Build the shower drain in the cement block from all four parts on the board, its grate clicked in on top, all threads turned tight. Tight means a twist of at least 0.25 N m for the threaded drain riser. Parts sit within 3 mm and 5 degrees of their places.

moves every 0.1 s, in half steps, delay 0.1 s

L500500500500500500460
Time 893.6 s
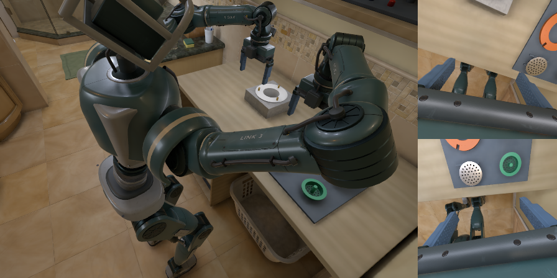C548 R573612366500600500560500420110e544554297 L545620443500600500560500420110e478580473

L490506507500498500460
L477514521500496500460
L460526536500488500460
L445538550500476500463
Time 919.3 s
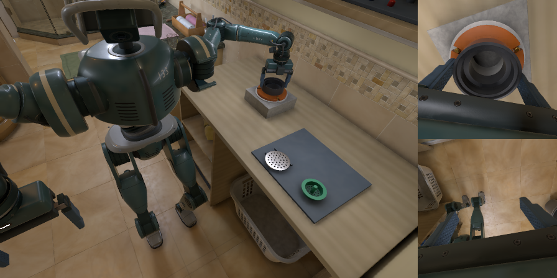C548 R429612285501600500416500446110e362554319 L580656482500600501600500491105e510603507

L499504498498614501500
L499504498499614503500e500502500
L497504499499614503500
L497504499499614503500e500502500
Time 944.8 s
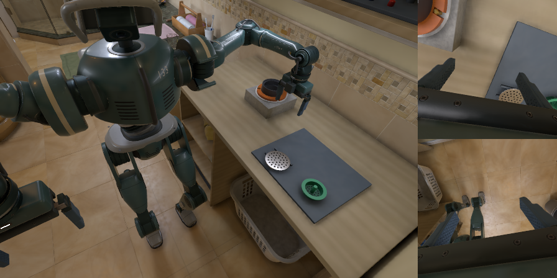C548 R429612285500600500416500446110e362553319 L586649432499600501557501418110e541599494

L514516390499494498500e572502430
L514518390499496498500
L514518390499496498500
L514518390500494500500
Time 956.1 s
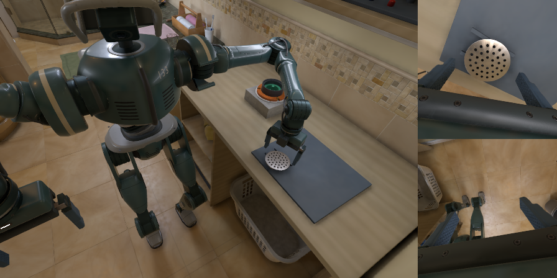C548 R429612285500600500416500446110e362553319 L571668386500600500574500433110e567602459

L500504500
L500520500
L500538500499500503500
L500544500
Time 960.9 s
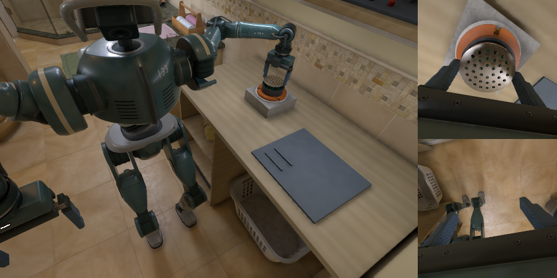C548 R429612285500600500416500446110e362553318 L580649482499600500574501433094e510602507

L499512498e500502500
L500510500e496506500
Re499500498
L500502500e500502500
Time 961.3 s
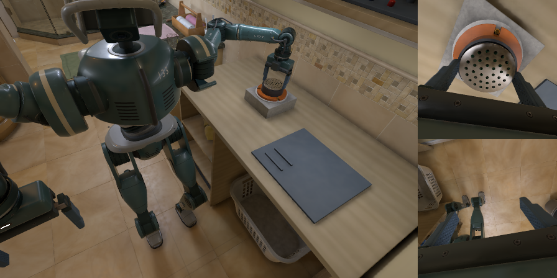C548 R429612285500600500416500446110e362553319 L580653482499600500574501433094e511603507

Le498500501
hold
hold
hold
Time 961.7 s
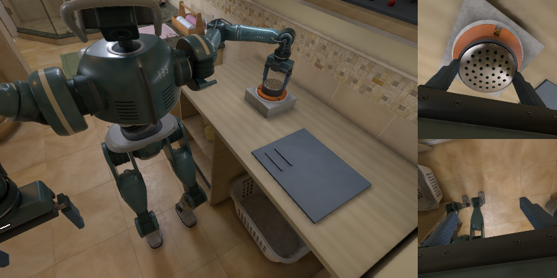C548 R429612285500600500416500446110e362553319 L580653482499600500574501433094e510604507

L500502500501500502510
L500502500501500502508
L500502500
hold
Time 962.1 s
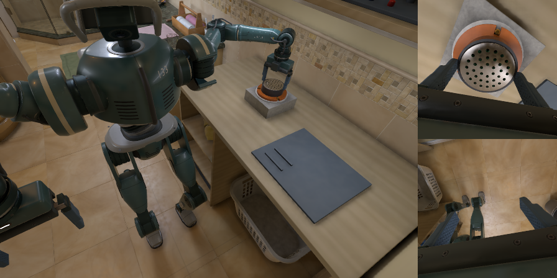C548 R429612285500600500416500446110e362553319 L580653482499600500574501433102e511604507

L500498500
L500492500
L500488500
hold
hold
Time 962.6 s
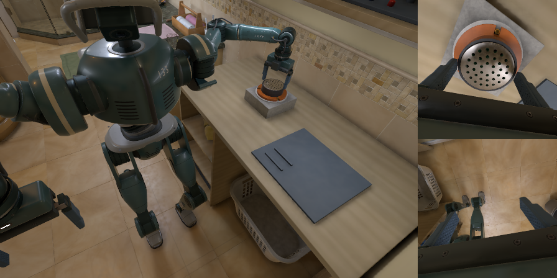C548 R429612285500600500416500446110e362553319 L580651482498600501574501433102e511603507

hold
L500500500500500500462
hold
hold
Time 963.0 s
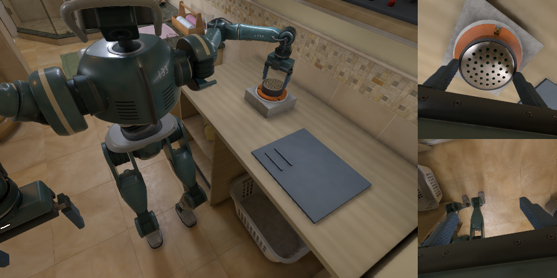C548 R429612285500600500416500446110e362553319 L580651482498600501574502433094e511603507

hold
hold
hold
hold
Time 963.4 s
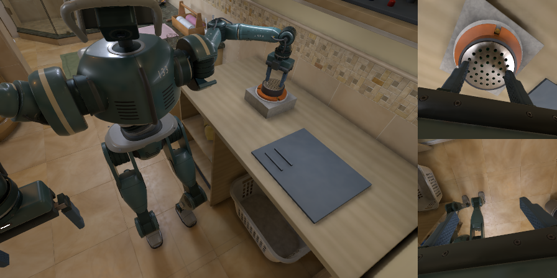C548 R429612285500600500416500446110e362553319 L580651482498600501574502433064e511603507

hold
L500504500
L500510500
L500516500
L500518500
L498520501
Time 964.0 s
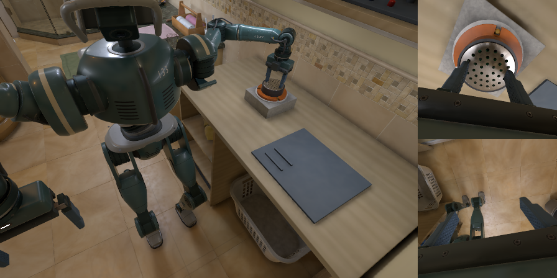C548 R429612285500600500416500446110e362553319 L580652482499600501574501433064e511603507

L498526501501500502500
L498530501
hold
hold
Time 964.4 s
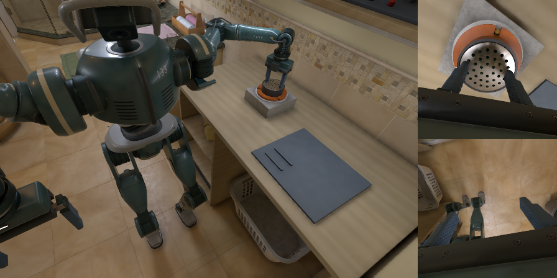C548 R429612285501600500416500446110e362553318 L580653482500600501574500433064e510603507

L500504500499500503540
L497476499499500503540e498498501
L485438492501500502540e496486502
L466414481501500502535e488478504
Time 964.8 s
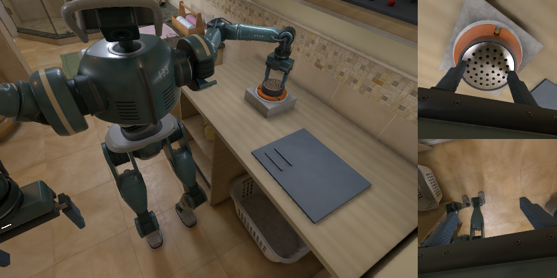C548 R430612285500600500416500446110e362553319 L580650482499600500574501433080e510603507

L443426466e474482506
L429450458500500500500e461492507
L433470460e462498506
L448480468e473500505
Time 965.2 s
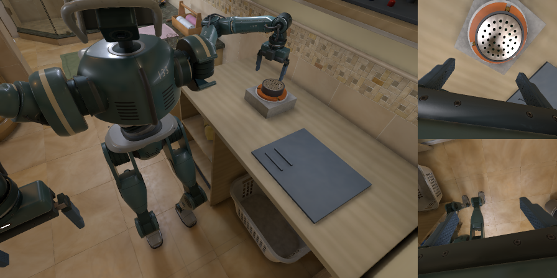C548 R429612285500600500416500446110e362553319 L568636475499600501574501433110e505600508

L471490483
hold
hold
L500502500
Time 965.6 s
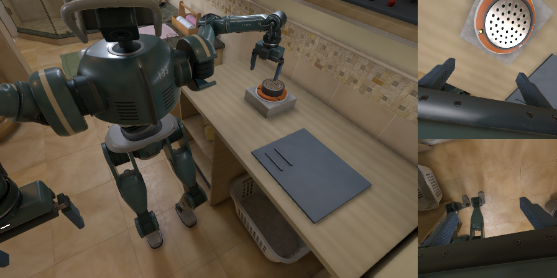C548 R429612285500600500416500446110e362553319 L563634472499600501575501433110e501600508

hold
hold
hold
hold
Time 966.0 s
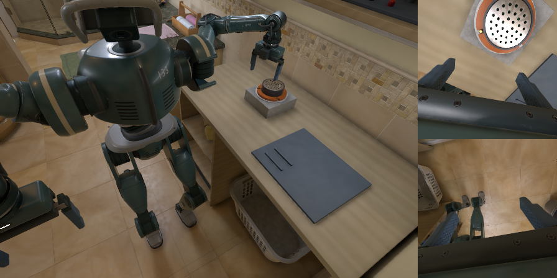C548 R429612285500600500416500446110e362553319 L563634472499600501574501433110e501600508

hold
hold
hold
hold
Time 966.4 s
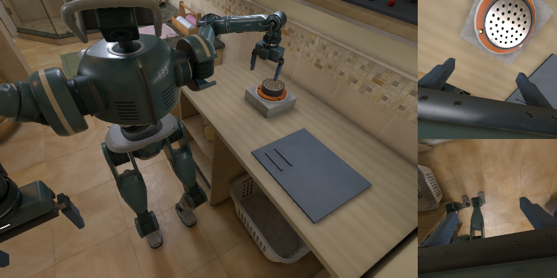C548 R429612285500600500416500446110e362553319 L563634472499600501574501433110e501600508

done
